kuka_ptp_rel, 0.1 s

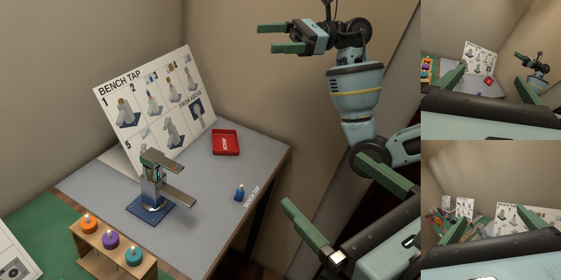R joints 43 2 27 118 -135 84 -31, 542 -319 421, 91 41 -7, 42 -91 2, 110. L joints 57 60 -55 143 20 -33 -106, 403 96 388, 68 -73 -7, -68 -66 31, 110. Torso joints 519. Base. Camera 497 393 654, 17 -76 -62, -96 -28 9

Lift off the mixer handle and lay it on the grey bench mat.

R: PTP_REL {A1 0.01, A2 0.06, A3 0.10, A4 -0.15, A5 0.10, A6 -0.04, A7 -0.08}
L: PTP_REL {A1 0.13, A2 -0.21, A3 -0.10, A4 -0.07, A5 0.04, A6 -0.18, A7 -0.09}
SET_base({forward 12.9, left 13.1, turn_left -1.57})
